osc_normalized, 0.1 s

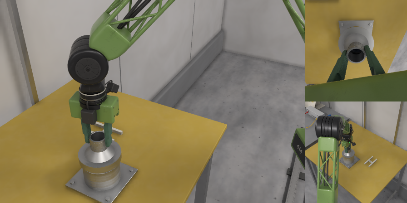R 822 77 139, 0 0 -100, -97 26 0, 45. Camera 694 715 692, -2 -83 -55, -100 2 1

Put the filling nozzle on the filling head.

[0.000, 0.000, 0.000, 0.000, 0.000, -0.242, 0.31]
